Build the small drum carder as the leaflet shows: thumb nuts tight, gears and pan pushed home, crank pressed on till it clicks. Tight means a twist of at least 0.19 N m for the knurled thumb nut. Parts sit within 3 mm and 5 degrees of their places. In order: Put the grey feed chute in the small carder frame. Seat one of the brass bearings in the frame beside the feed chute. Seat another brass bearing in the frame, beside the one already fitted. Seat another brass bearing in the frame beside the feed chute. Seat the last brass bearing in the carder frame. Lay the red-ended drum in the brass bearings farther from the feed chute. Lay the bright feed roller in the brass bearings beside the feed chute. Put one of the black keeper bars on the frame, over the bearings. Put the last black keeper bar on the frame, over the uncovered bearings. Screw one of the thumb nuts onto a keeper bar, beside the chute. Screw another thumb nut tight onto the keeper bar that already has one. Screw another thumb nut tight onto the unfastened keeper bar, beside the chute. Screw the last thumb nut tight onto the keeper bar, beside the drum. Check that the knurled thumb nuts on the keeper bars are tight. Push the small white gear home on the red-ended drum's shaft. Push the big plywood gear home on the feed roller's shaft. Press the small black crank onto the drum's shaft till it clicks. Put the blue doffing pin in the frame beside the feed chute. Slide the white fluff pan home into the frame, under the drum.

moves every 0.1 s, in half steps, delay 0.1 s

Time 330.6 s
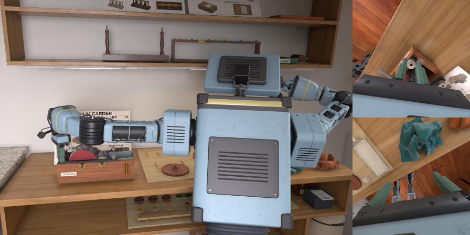C514 R624598614500600501600500491110e692562581 L370635574500600501442499582023e424582519

L498500500500542502500
L498500500500540500500
L498500500500540500500
L498500500500542502500
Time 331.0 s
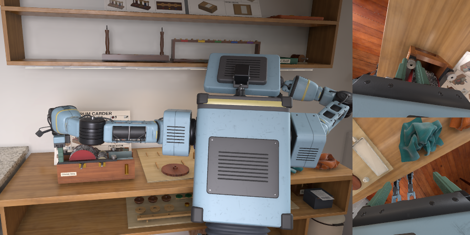C514 R624598614500600500600500491110e692562581 L370635574500600501470499595023e424582519

L498500500500536502500
L498500500500524500500
L500500500500496500500
hold
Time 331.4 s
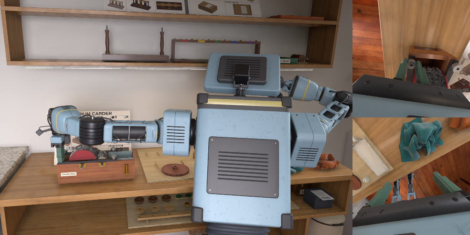C514 R624598614500600500600500491110e692562581 L370635573500600501490499599023e424582518

hold
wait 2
L500500500500498500514
L500500500500498500510
hold
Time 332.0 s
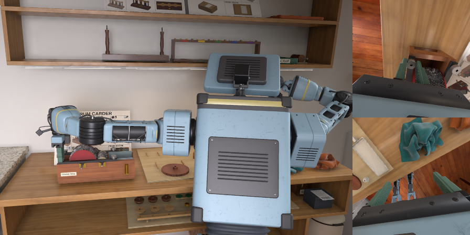C514 R624598614500600500600500491110e692562581 L370635573499600501486499599026e424582518

hold
hold
hold
L500500500500500500478
hold
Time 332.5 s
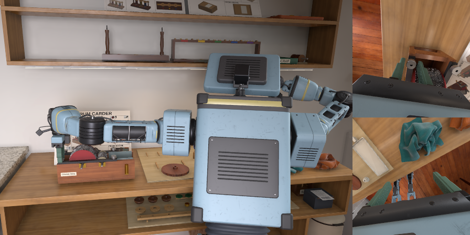C514 R624598614500600500600500491110e692562581 L370635573499600501485499599033e424582518

hold
hold
L500500500500508500500
L500500500500522500500
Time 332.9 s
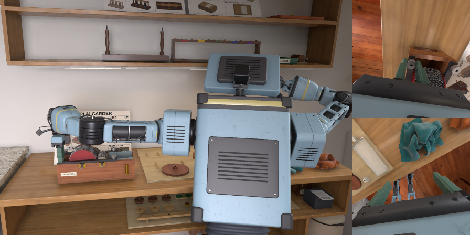C514 R624598614500600500600500491110e692562581 L370635573499600501486499599023e424582518

L500500500500532500500
L500500500500536500500
L500500500500530500500
hold
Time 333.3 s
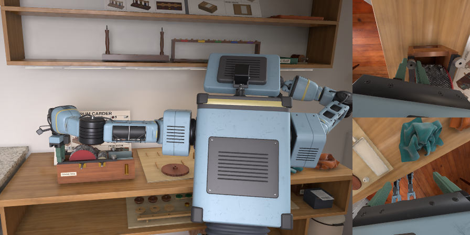C514 R624598614500600500600500491110e692562581 L370635574500600501507499600023e424581518

hold
hold
L500500500500502500514
L500500500500502500510
hold
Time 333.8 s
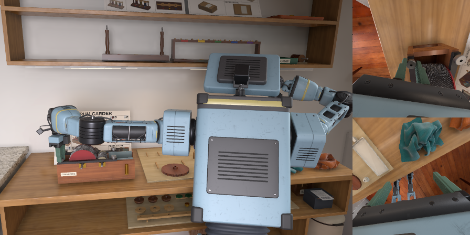C514 R624598614500600500600500491110e692562581 L370635574500600501510499599023e424581518

hold
hold
hold
L500482502
L499462508500498500500
